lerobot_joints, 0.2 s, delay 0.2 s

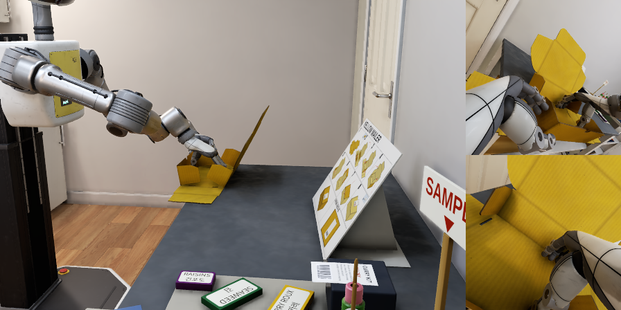R joints 71 29 -94 108 30 -82 111, 601 21 777, 1 0 -100, 100 -7 1, 91, tips 10 -2 134, 25 105 136, 6 106 135, -11 107 131. L joints 1 42 -11 112 98 -39 25, 539 201 816, -7 -96 -26, -100 7 0, 44, tips 14 -20 134, 25 -80 136, 6 -81 135, -11 -81 131. Torso joints 672. Base. Camera 891 -1530 1275, -12 96 -26, 99 12 -1
{"right_j1.pos": 70.6, "right_j2.pos": 28.7, "right_j3.pos": -94.5, "right_j4.pos": 107.5, "right_j5.pos": 30.0, "right_j6.pos": -81.8, "right_j7.pos": 110.6, "right_grip.pos": 88, "right_thumb_x.pos": 10.0, "right_thumb_y.pos": -1.8, "right_thumb_z.pos": 134.2, "right_index_x.pos": 24.8, "right_index_y.pos": 104.9, "right_index_z.pos": 136.2, "right_middle_x.pos": 6.0, "right_middle_y.pos": 105.7, "right_middle_z.pos": 134.6, "right_ring_x.pos": -11.4, "right_ring_y.pos": 106.8, "right_ring_z.pos": 131.3, "left_j1.pos": 1.2, "left_j2.pos": 41.8, "left_j3.pos": -11.1, "left_j4.pos": 112.3, "left_j5.pos": 98.0, "left_j6.pos": -39.3, "left_j7.pos": 24.6, "left_grip.pos": 43, "left_thumb_x.pos": 13.6, "left_thumb_y.pos": -20.3, "left_thumb_z.pos": 134.0, "left_index_x.pos": 24.6, "left_index_y.pos": -80.3, "left_index_z.pos": 135.6, "left_middle_x.pos": 6.2, "left_middle_y.pos": -81.4, "left_middle_z.pos": 135.0, "left_ring_x.pos": -11.0, "left_ring_y.pos": -81.4, "left_ring_z.pos": 130.9, "t1.pos": 671.7, "forward.pos": 0.0, "left.pos": 0.0, "turn_left.pos": 0.0}

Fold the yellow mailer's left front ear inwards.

{"right_j1.pos": 70.2, "right_j2.pos": 28.7, "right_j3.pos": -94.7, "right_j4.pos": 107.1, "right_j5.pos": 29.8, "right_j6.pos": -81.2, "right_j7.pos": 110.7, "right_grip.pos": 88, "right_thumb_x.pos": 10.0, "right_thumb_y.pos": -2.9, "right_thumb_z.pos": 134.2, "right_index_x.pos": 24.8, "right_index_y.pos": 105.2, "right_index_z.pos": 136.1, "right_middle_x.pos": 6.1, "right_middle_y.pos": 105.0, "right_middle_z.pos": 135.8, "right_ring_x.pos": -11.4, "right_ring_y.pos": 107.0, "right_ring_z.pos": 131.3, "left_j1.pos": 1.4, "left_j2.pos": 40.5, "left_j3.pos": -15.1, "left_j4.pos": 115.6, "left_j5.pos": 90.6, "left_j6.pos": -35.9, "left_j7.pos": 30.4, "left_grip.pos": 17, "left_thumb_x.pos": 15.8, "left_thumb_y.pos": -45.3, "left_thumb_z.pos": 128.0, "left_index_x.pos": 23.6, "left_index_y.pos": -65.9, "left_index_z.pos": 132.1, "left_middle_x.pos": 6.2, "left_middle_y.pos": -73.8, "left_middle_z.pos": 133.0, "left_ring_x.pos": -11.0, "left_ring_y.pos": -78.3, "left_ring_z.pos": 130.9, "t1.pos": 671.2, "forward.pos": 0.1, "left.pos": 0.0, "turn_left.pos": 0.0}
